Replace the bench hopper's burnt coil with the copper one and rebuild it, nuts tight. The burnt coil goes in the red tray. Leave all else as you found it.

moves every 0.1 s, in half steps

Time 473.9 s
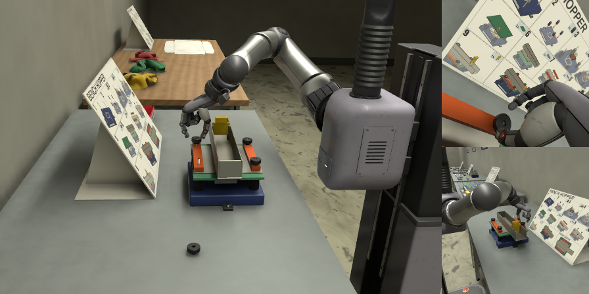C523 R485599515501600499404501528018t512519604i516560605m506538553r491536547e544550579

R501498497501350502500t501499501i498501500m500500505r500499504
R499498498499354503500i498501500m500500505r500499505
R498498501499356503500m500499504r500499504
R498498501497358503500m500499503r500499503
R497498499497358503500m500500502r500500502
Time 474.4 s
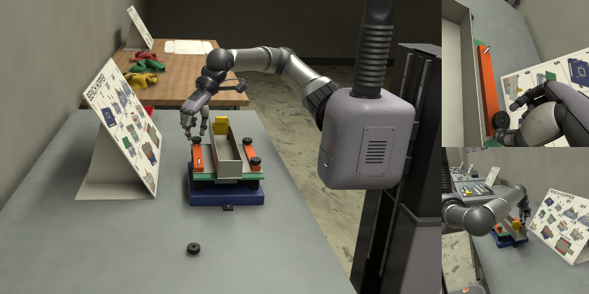C523 R486599515502600501436502423019t512517605i513561605m506536561r491534554e550563586

R497498499497356503500r500500501
R499498496498350501500
R501502496498346501500
R504510494498344501500
R507514496496344499500
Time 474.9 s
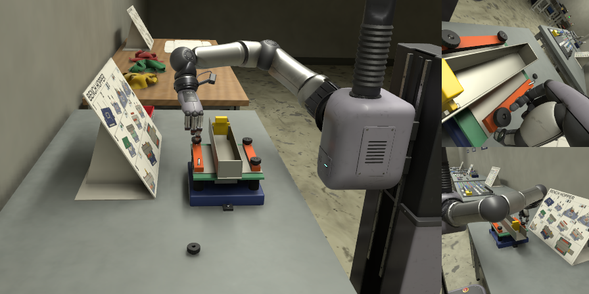C523 R486600516500600501537501407019t512517605i513561605m506537562r491534555e535557576

R509516497497348499500e413492421
R508512497497384499500
hold
R502500499500474500500
R502498499
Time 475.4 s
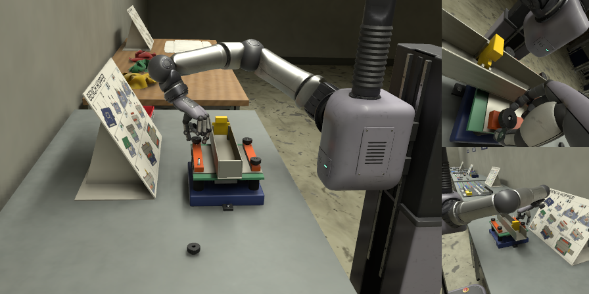C523 R487602515500600500590499456019t512517605i513561605m506537562r491534555e523556566

hold
hold
R501500497500504500500t500506500i499495500
R501500497500506500500
R502498499500512500500t500506500i500495500
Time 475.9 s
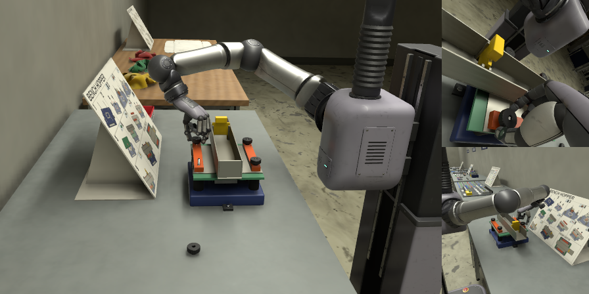C523 R487602515500600500590499456014t512521605i512558605m506537562r491534555e523556566

R502498499500526500500t501506499i501495499
R502498499501564502500t502519494i503482494m500500498r500500498
R502500499503606501500t504531486i505471486m500500497
R504498501501638502500t504532486i505470486r500500497
R504498499500650500500t505530486m500500497e599532581
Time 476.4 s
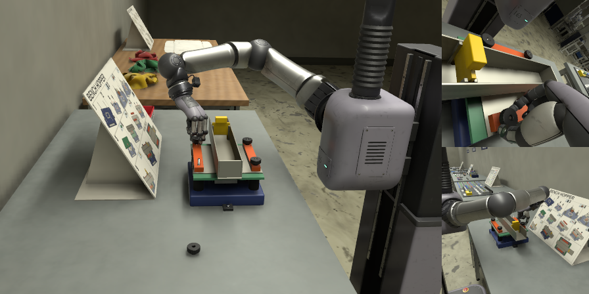C523 R486602516500600501556501417009t511524604i514556605m506537560r491534553e532557574

R504498499498654501500t506529487m500500497r500500498
R501498497498654501500t507527489i504473489r500500498
R503496495498648501500t506524491i503476491m500500497r500500498
R503496495496642501500t506520493i503479493r500500498
R503498495496638501500t504516494i502482494m500500498r500501498
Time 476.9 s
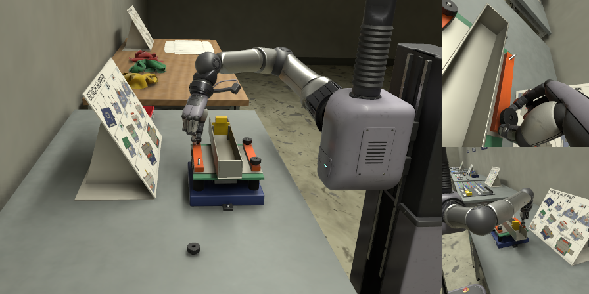C523 R487602516501600501453502412009t511525604i514556605m506537555r491534550e550564586

R503498495499636503500t505513496i500485495m500500498r500501498
R501496496501638502500t505512497i501486496r500501498e491468491
R501496496501642502500t505513496m500501498
R499496496501646504500t504516495i503482494r500501499
R499498496501650504500t504518494i503480493r500501499
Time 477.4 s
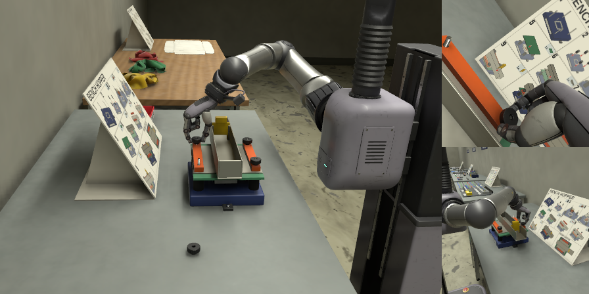C523 R487602516502600500402502482010t512524604i513557605m506537553r491535548e548556583

R499496496503654503500t504521493i503477492
R499496498503656503500t504522492i504476491e415400378
R499496498503656503500
R501498497504656501500i504479492
R501496497504638501500t503521493i503480493e450456392
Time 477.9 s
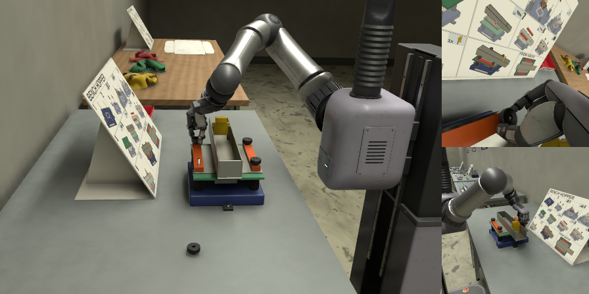C523 R487602516500600498449502586010t513524604i513555605m506538552r491536547e532536560

R501496497504592501500t503519494i503482494
hold
Rt502517495i502484495
Rt502516495i502485495
hold
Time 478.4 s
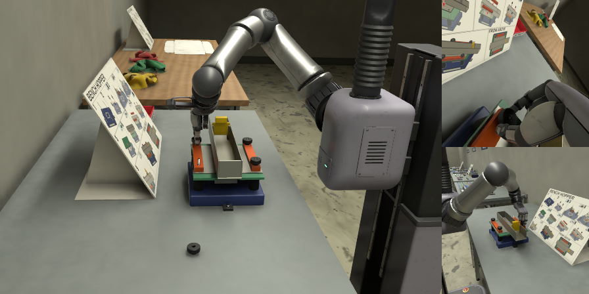C523 R487602515500600500487500599011t513523605i512556605m506538552r491536547e528533551

Rt502515496i502486496
Rt502515495
Rt502516495i502485495
R501496497
hold
Rt502518495i503484495
Rt502518494i503483494
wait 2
R499496498500490500500t501511497i501490497
R499496498500472500500t500502500i500498500
R499492498500432500500t500499500i500501500
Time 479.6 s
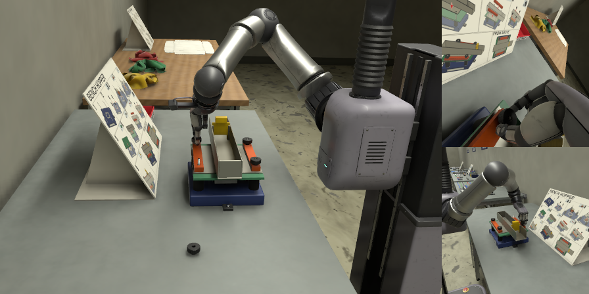C523 R487602515500600500478500597012t513522605i512557605m506538552r491536547e529533551

R497488499500392500500t500497500i500502500e548514575
R496482499500362500500t500497500i501503500e564536605
R495480497500350500500t500495500i501504500m500500502r500499501e573562623
R497484497500346500500t499496500i500503500m500499505r500499504
R499490496501346502500r500498505
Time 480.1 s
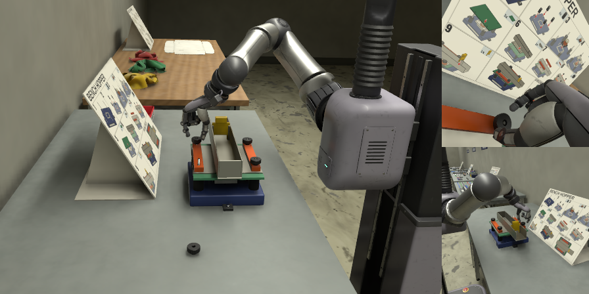C523 R485599515501600500406501535019t513517605i513561605m506537556r491535549e541541571

R501496497501350502500t499499500m500500505r500498505
R501498497499354503500m499500505r500499504
R499498498499358503500t500501500r500500503
R497498499499362503500m500500503r500500502
R498498501499362503500r500500502
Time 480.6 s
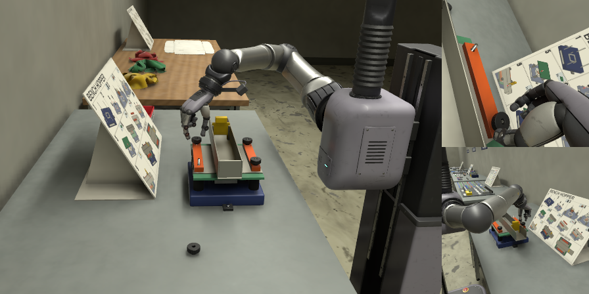C523 R486599515501600500417501445019t513517605i513561605m505537561r491534554e552561586

R498498501499362503500m500500501r500500501
R497498499499358503500e450486477
R499498496499352503500
R501500496498348501500
R504506494496344499500
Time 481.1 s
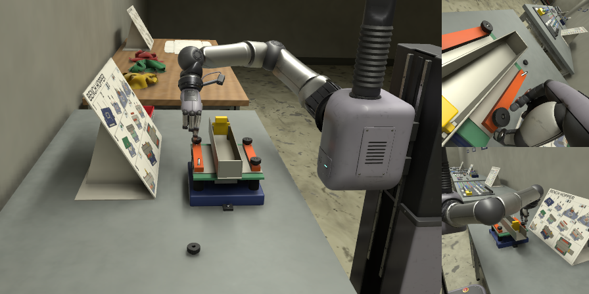C523 R485599516500600502516502401019t513517605i513561605m505537562r491534555e541558581

R507512496496344499500
R507516496497344499500e406488421
R507514496498364501500e424494430
R505508496500410500500
R504504499500456500500
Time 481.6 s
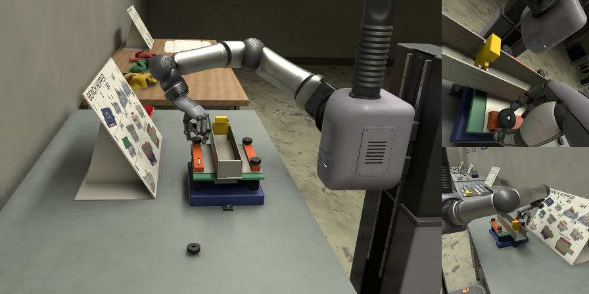C523 R487602515500600500589500454019t513517605i513561605m505537562r491534555e524555566

hold
R502498499500496500500
R501498497
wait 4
R502500499
hold
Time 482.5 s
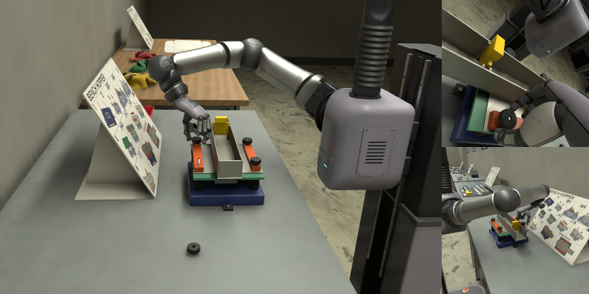C523 R487602515500600500590500457019t513517605i513561605m505537562r491534555e523555565

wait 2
R501500497500502500500t500506500i500495500
R501498497500506500500
R501498497500514500500t500506500i500495500
R502498499500526500500t500505499i500495499
R504498499501564502500t502521493i503481494m500500498r500500498
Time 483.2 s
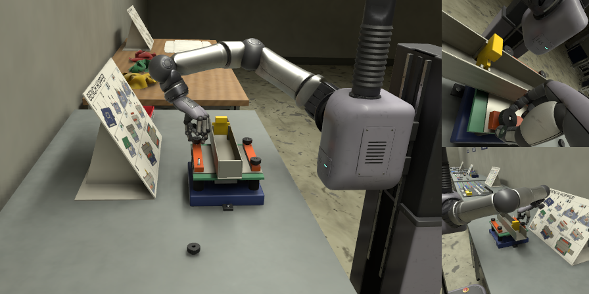C523 R487602515500600500587500451013t513521605i513557605m505537562r491534555e524555566

R504500501501606502500t504533484i506469485m500500497
R504498499500638500500t505534484i506468484r500500497
R504498499500650500500m500500497e596534580
R503498497499654498500t506531486i506470486r500500498
R503498497498654501500t505528488i505473488m500500497r500500498
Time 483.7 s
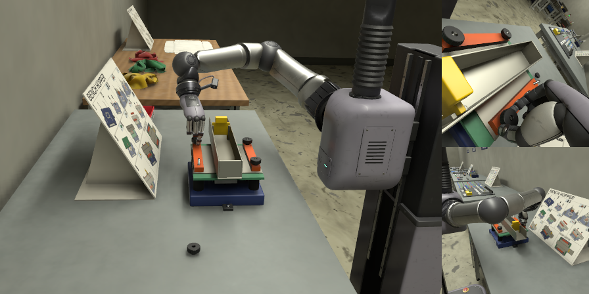C523 R487603516500600502515502401009t511524604i513556605m505537558r491534552e540559580

R503498497496648501500t505523491i504477491r500500498
R503498497497642503500t504518494i503481494m500500497r500500498
R501498496498638501500t504515495i503484495r500501498
R501498496499636503500t503513496i502485496m500500498r500501498
R501498496499638503500t503512497i502486496m500501498r500501498e488474489
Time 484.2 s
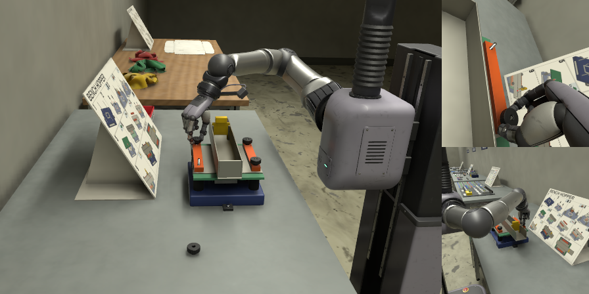C523 R487603516501600501423502437010t512524604i513557605m505537554r491535549e552564587

R501496496501642502500t503514496i502485495
R499498498501646502500t504516495i503482494r500501499
R499498498501650504500t504517494i503480493r500501499e425390420
R499498498503654503500t504521493i504477492
R499496498503656503500t503524491i505474490
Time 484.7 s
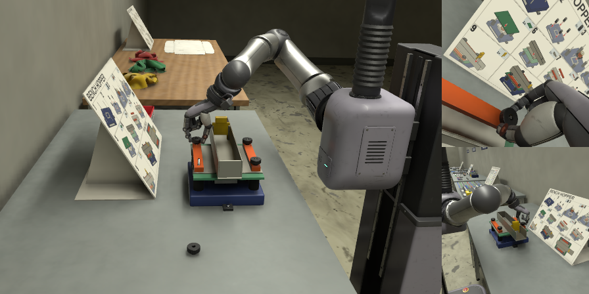C523 R487603515501600499407502535010t513524604i513557605m505538553r491536547e541547575

R499496498503656501500t503525490i505473489
R501498497504656501500i504475490
R503496497504636501500t502523491i504478491e453450389
R503496497504590501500t502522492i504479492
R501496497503544501500t501520493i503481493
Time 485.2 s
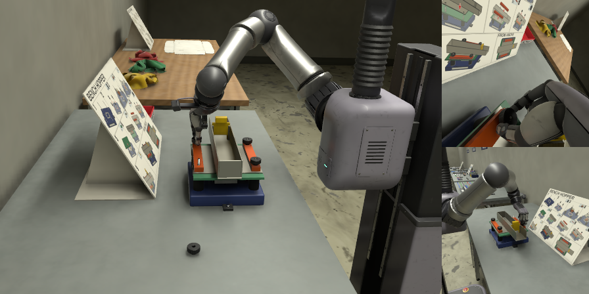C523 R487603515500600500481500598010t514524604i512556605m505538553r491536547e529533552

Rt501518494i503482494
hold
Rt502517495i503483495
Ri503484495
Rt501516495
Ri502485495
R501496497i502484495
Rt501517494i502483494
Rt501518494i502482494
hold
Ri503481494
hold
Rt501516495i503484495
R502496499500492500500t500507498i501493498
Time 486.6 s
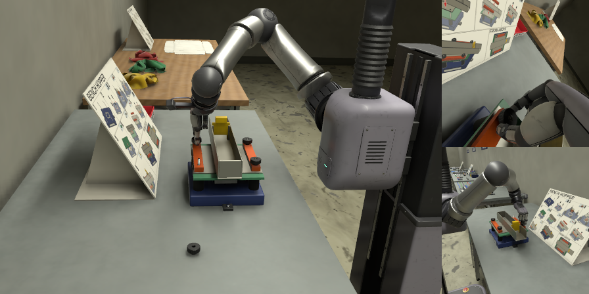C523 R487602515500600500486500599010t513524604i512556605m505538553r491536547e528532551

R502496499500480500500t500499500i500501500
R499494498500442500500t500498500i500502500
R497488499500400500500t500497500i500503500
R497484499500366500500t500496500i500504500e562530597
R496480499500350500500t500495500m500499503r500499503e572556622
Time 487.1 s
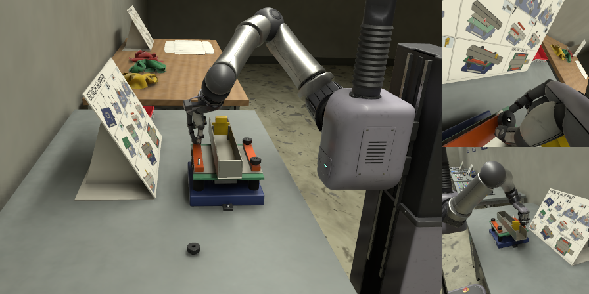C523 R486601515501600500451500587015t513520605i512559605m505538553r491536547e534533559

R497482497498346501500t499497500m500500505r500498505e576588628
R499488496499346503500m500500505r500498506e576612622
R501494497501348502500m500500505r500499505
R501498497501352504500m500500504
R499500498501358502500m500500502r500500502
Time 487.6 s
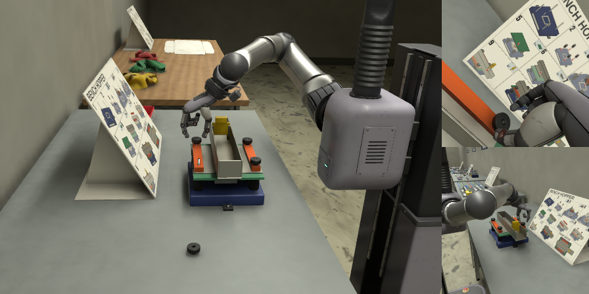C523 R486599515502600500400502496020t513517605i512562605m505537559r492534554e549554583

R497500499499362503500m500500502
R497498499499364503500r500500501
R498498501499362503500
R497496499499360503500m500500501
R499498498498354501500
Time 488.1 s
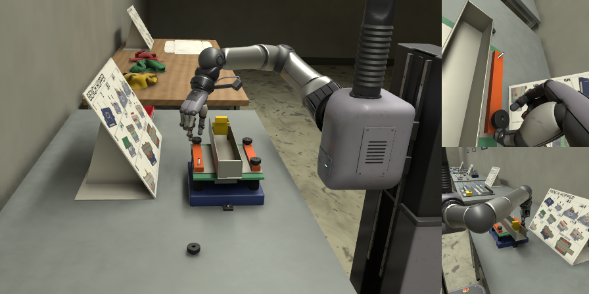C523 R486599516501600501449502414020t513517605i512562605m505537561r491534555e549561585

R501498496496348501500e416472450
R503506495496344501500
R504512494496344499500
R507516496497344499500
R509514495497356499500
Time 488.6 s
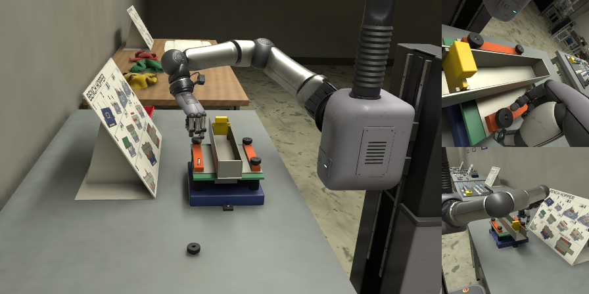C523 R486601516500600501563500422020t513517605i512562605m505537562r491534555e530555572

R507508496498398501500
R504504499500446500500
hold
hold
hold
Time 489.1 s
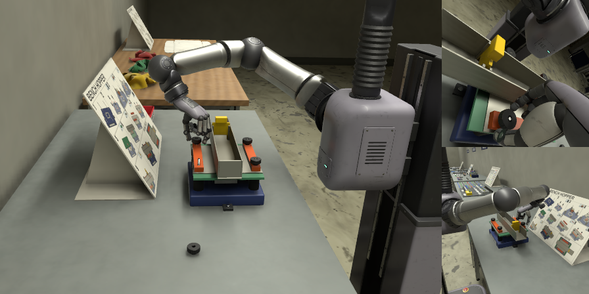C523 R487602515500600500590500457020t513517605i512562605m505537562r491534555e523554565

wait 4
R501500497
hold
hold
hold
R502498499500504500500t500505500i500494500
R502498499500508500500
R502498499500514500500t500505500i500494500
R502498499500524500500t500501500i500498500e513510519
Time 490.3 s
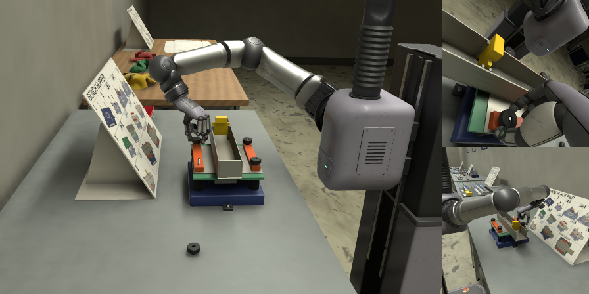C523 R487602515500600500589500455014t513520605i512557606m505537562r491534555e524554566

R502500499500564500500t502517495i503483494m500500499r500500499
R502500499500606500500t504532486i506469485m500500497r500500497
R504498499500638500500t505537482i507465480
R504498499500650500500t505534483i506467482m500500497
R503498497500654500500t507533484m500500497r500500498
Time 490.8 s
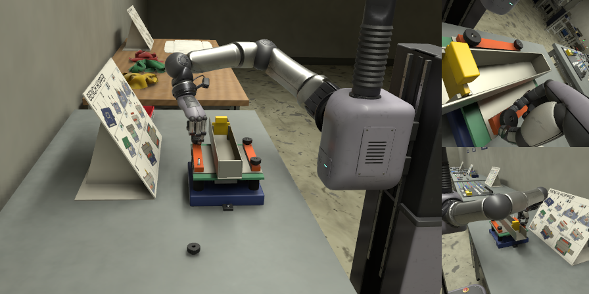C523 R487603516500600501536501407009t509524604i513555605m505537559r492534553e536557577

R501498497498654501500t508531486i506469485r500500498e597544563
R501498497498650501500t509526489i504473488m500500497r500500498
R501496497497642503500t508521492i503478491r500500498
R501498497499638503500t507516495i503482494m500500498r500501498
R501498497499636503500t506512497i502485496m500500498r500501498
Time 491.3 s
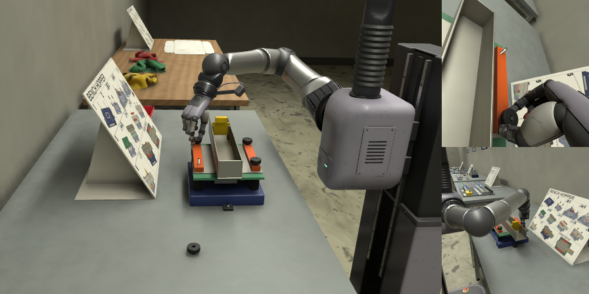C523 R487603515501600501437501423009t512524604i512556605m506537555r491534550e552564587

R501498497499638503500t504510497i502486496m500500498r500501498e490472489
R501498496501642502500i501486496m500501498e463442472
R501498496501646502500t503511497i502484495r500501499
R501496496501650504500t503516495i503479493r500501499
R501496497501654504500t503520493i504477491
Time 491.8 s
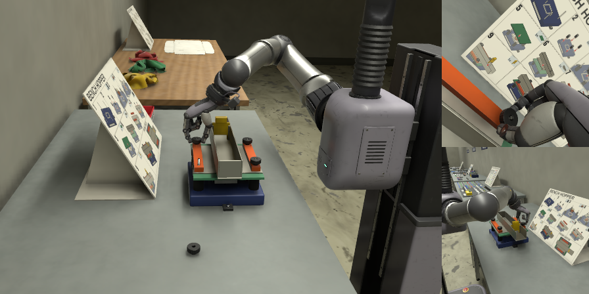C523 R487603515502600500400502503011t513524604i512556605m506538553r491535547e545551580

R501498497503656503500i504476491
R501498497503656501500
R501496497504656501500t503521493
R503496497504638501500i504478492e451454392
R503496497504592501500
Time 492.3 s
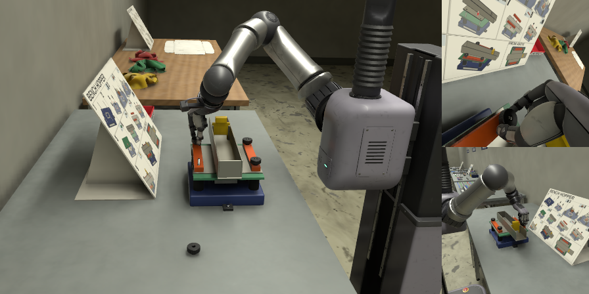C523 R487603516500600499468501595010t513523604i513555605m506538553r491536547e530534555

Rt503519494i503480493
Rt503518494i502480493
Rt503517495i502481494
Rt503516495i503483494
Rt502515496i502484495
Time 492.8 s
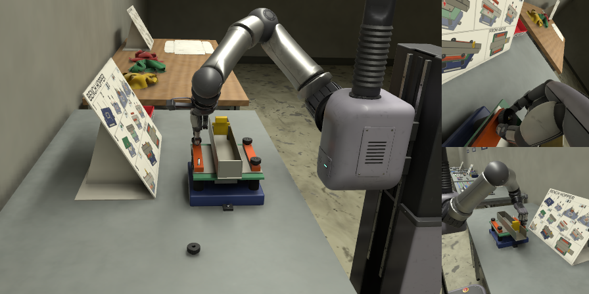C523 R487603515500600500487500599011t514523604i513555605m506538553r491536547e528532550

Rt502513496i502486495
Ri502486496
R503496497t501512497i502487496
Rt502515496i503483495
Rt502515495i503483494
hold
Rt501515495
Rt501516495i503482494
Rt501515496i502484495
R501496497500492500500t500506498i500493498
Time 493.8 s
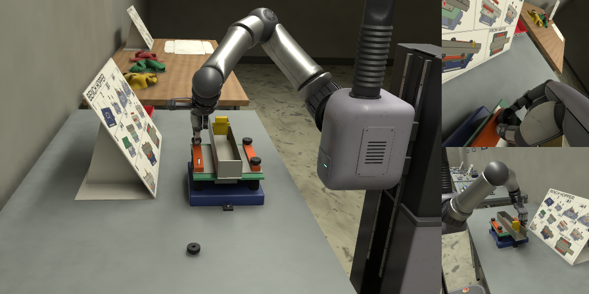C523 R487603515500600500487500599011t514523604i513556605m506538553r491536547e528532550

R501498497500480500500t500499500i499500500
R501494497500442500500t500498500i500502500
R499488498500400500500t501497500i501503500
R497482497498366501500t500496500i501503500e562528599
R495480497500350500500e572556622
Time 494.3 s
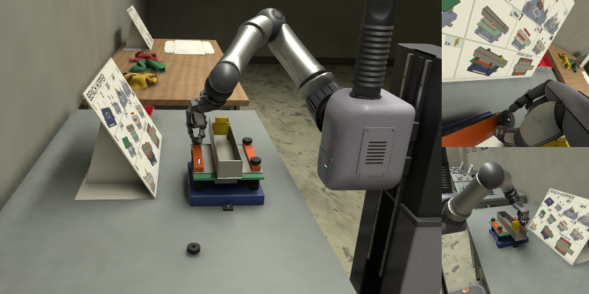C523 R486601515501600499434501575017t514519604i513560605m506538553r491536547e535533559

R495484497500346500500t499497500i500502500m500499504r500499503e574586629
R497490499501346502500m500498506r500499504
R499494498501348502500t499499500m500498506r500499504
R501496497499352503500m500500505r500499505
R501498497499358503500m500501504r500499504e539604553
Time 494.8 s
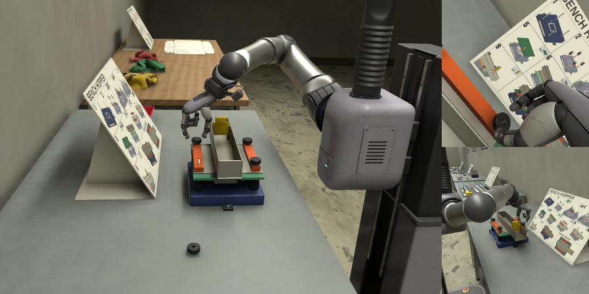C523 R486599515502600500401502485019t513517604i513561605m506536559r492534552e549554583

R499498498499362503500r500499504
R497500499499364504500
R498498501499362503500r500500501e477512495
R497498499499360503500
R499498498498354501500
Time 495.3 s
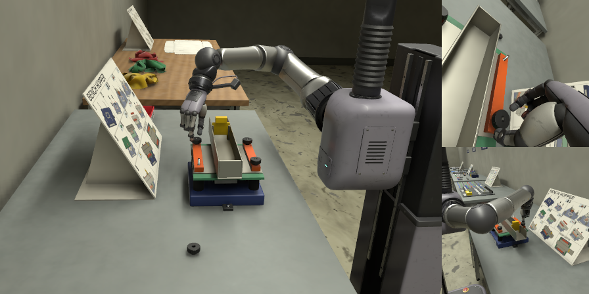C523 R486599516501600501468502405019t513517604i513561605m506537562r492534555e548562585

R499500496498348501500
R503504495496344501500
R506510494496344501500
R509514495496344499500
R508516497497356499500
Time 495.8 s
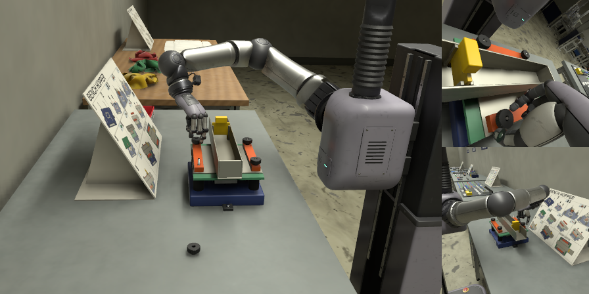C523 R486601515500600500571500429019t513517604i513561605m506537562r492534555e530555572

R505510496499398498500
hold
hold
hold
hold
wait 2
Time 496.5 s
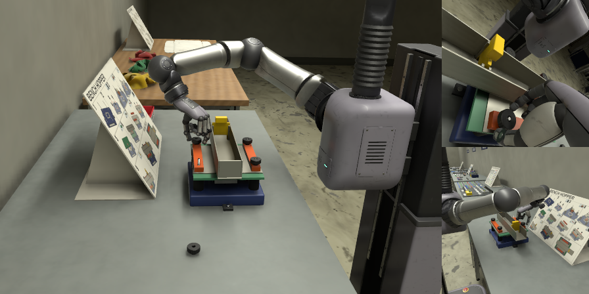C523 R487602515500600500590500457019t513517604i513561605m506537562r492534555e523554565

R502500499
hold
hold
R500500500
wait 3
R501498497500502500500t500505500i500495500
R501498497500506500500
R501498497500512500500i500495500
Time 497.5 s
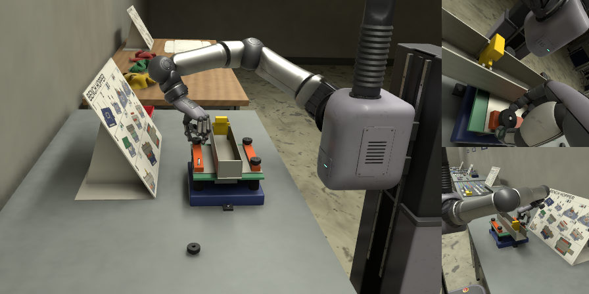C523 R487603515500600500589500455014t513521604i513557606m506537562r492534555e523554565

R502498499500526500500t500504500i500496500
R504498499501564502500t500508498i501490497e535512541
R504498501501606502500t502527490i504472488m500500498r500500498
R504498499501638502500t506541478i508461475m500500497
R502498499498650501500t507538480i507464478r500500497
